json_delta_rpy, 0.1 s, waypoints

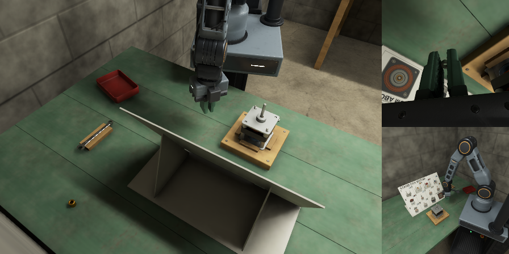R 373 -23 901, 1 0 -100, -49 87 0, 9. Base. Camera 967 16 1465, -66 -10 -74, -16 99 1

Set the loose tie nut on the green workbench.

{"arm": {"position": {"x": -6.2, "y": -16.2, "z": -9.0}, "rotation": {"roll": -0.1, "pitch": 0.0, "yaw": -13.2}, "grip": 0.00}}
